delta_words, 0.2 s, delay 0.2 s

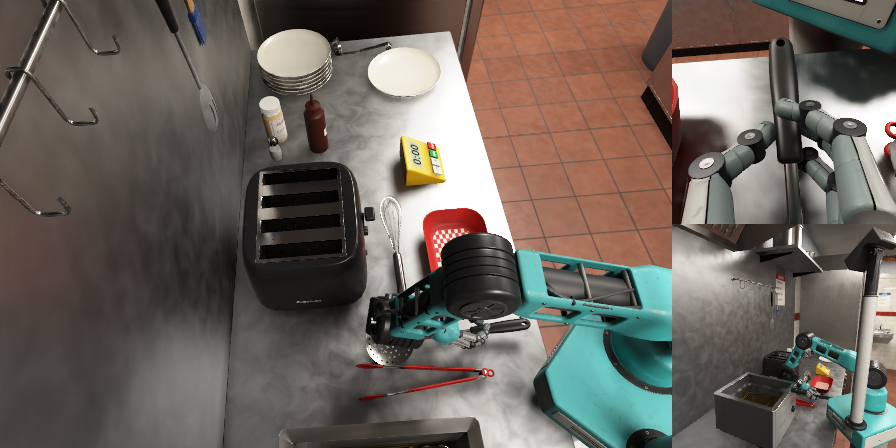R 238 960 328, 89 45 4, 5 1 -100, 14, tips 0 -12 120, 19 1 119, 0 17 124, -19 1 119. Camera 1792, -6 85 53, 100 7 0

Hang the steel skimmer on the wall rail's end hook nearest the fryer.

R left 7 up 21 near 4 tipaway 1 cw 1 tipleft 3 close 14t500515494i500500500m500477491r500498500
